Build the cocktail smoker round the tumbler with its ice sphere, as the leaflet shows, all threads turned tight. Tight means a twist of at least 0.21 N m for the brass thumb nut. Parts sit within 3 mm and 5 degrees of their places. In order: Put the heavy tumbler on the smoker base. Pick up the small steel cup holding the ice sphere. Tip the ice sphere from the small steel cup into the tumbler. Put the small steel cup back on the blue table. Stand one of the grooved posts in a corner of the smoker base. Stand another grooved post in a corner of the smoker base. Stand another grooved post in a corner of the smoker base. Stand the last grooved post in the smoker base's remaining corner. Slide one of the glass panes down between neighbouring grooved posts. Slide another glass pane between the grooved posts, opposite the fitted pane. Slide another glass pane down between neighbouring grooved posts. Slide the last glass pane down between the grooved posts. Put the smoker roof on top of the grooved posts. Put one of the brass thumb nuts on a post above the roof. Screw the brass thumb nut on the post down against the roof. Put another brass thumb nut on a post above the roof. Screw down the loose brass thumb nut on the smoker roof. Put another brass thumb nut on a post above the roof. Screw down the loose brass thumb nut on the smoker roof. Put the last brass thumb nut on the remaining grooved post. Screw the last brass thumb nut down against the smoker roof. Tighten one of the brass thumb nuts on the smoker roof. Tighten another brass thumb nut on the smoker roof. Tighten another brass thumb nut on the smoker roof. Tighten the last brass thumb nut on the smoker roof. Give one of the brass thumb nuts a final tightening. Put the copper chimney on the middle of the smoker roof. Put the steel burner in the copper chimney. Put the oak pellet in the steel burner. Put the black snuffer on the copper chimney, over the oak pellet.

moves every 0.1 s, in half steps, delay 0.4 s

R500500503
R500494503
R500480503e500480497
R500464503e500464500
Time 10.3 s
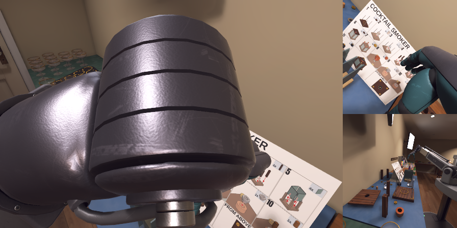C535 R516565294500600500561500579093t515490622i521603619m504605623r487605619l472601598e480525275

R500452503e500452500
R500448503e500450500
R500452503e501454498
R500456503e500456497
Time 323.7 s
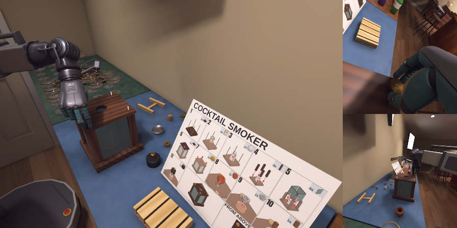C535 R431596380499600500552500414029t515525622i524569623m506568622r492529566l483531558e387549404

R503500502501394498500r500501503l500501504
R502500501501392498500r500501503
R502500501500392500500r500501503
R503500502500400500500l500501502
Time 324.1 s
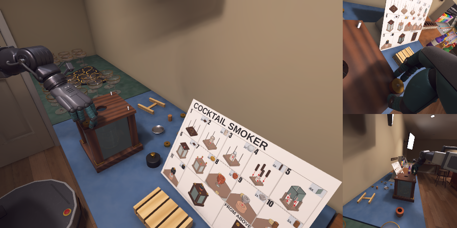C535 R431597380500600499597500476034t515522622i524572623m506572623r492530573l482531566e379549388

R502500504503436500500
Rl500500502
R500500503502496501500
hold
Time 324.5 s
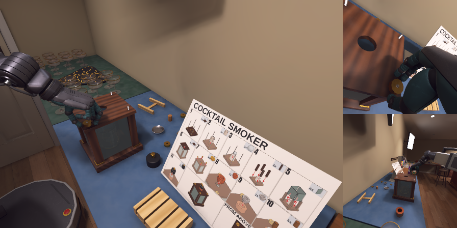C535 R431597380501600498585500552034t515522622i524572623m506572623r491531577l482532569e388549371

R500498503t500502500i500499500m500499500
Rt500505500i500496500m500496500
R498498503t500505500
Rt500502500i500495500m500496500
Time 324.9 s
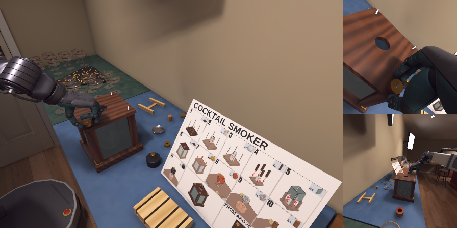C535 R432597380501600500574499567034t515522622i524572623m506572623r491532578l482532570e390549369

R500500503t500499500i500495500m500496500
Rm500496500
R500498503500504500500t501506499i499499500m500499500l501500500
R500498503500524500500t501514497i499497499m500496499r500499496l501500497
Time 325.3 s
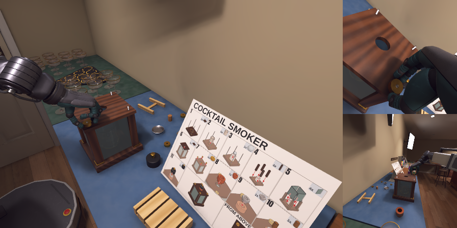C535 R431597380501600500574499567028t515525622i524568623m506568623r491532578l482532571e390549369

R500500503500544500500t502520494i499493498m500494497l502499496
R500500503500552500500t502520494i499492498m500493497r500499496
R502498504500554500500i499492498m500493497r500499496l502499496
R502498504498554499500t504519494r500499496l501499496
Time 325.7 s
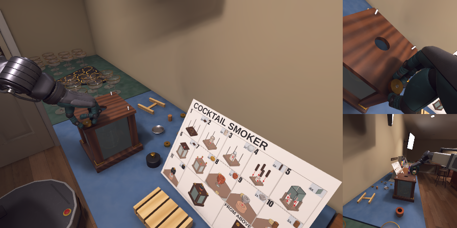C535 R431597380501600500579499562023t515526622i523564623m506565623r491531578l482532570e388549370

R500498503498554499500r500499496
R500498503501554498500m499494498r500499496l501500496
R502498504501554498500t505519494r500499496l501500496
R502498504498554499500
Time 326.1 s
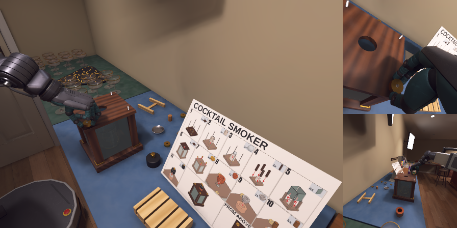C535 R431597380500600500596500527020t513528622i524563622m507563622r492530573l483531564e382549378

R502498504498556499500r500499496l500500497
R500498503498556499500
R500498503500554500500t506518493r500500496
R500498503500554500500
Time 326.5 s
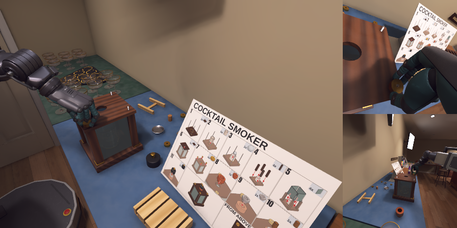C535 R431597380501600500599499487020t513528622i524563622m506564622r492529569l484530560e379549387

R502498501500554500500
R503496502498554499500t505517494i498491498r500500497l501501500
R502496504498554499500
R500498503500554500500
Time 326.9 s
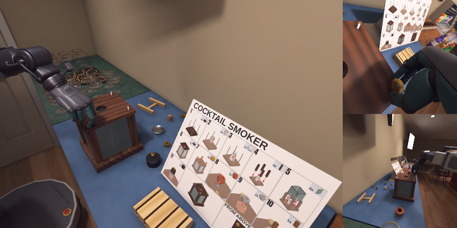C535 R431597380501600500586500449020t514529622i524564623m506564622r492529566l483530557e380549396

R500498503500554500500
R500496503500556500500
R500496503499554502500
R500496503499554502500
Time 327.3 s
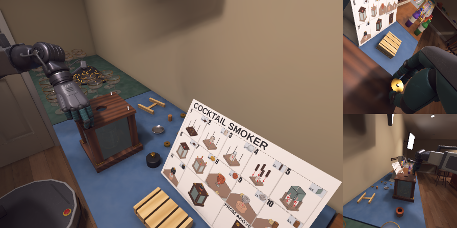C535 R431597380501600500559499419020t515529622i523564623m506564622r492529565l483531557e386549404

R500496503500556500500
R500496503500556500500
R500496503502554501500t503516495
R500496503502552501500
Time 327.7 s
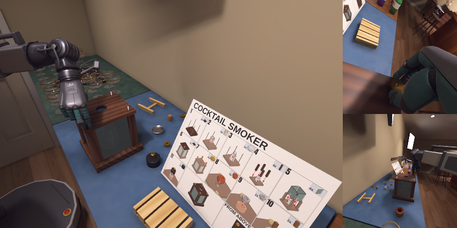C535 R431597380501600499523499403020t516529622i523565623m506564622r492529565l483531557e395549409

R499496502500554500500
R499496502499554502500
R500496503500550503500
R500496503502530501500t503515495m500494498
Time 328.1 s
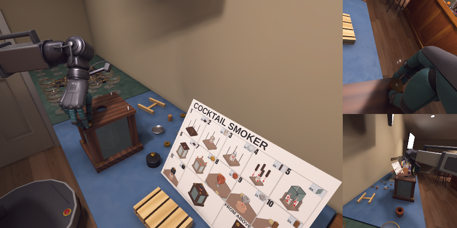C535 R431597380501600500482500402020t515529622i523565623m506564622r492529565l483531557e406548410

R498496503500512500500
R498496503i499491498
hold
R500498503
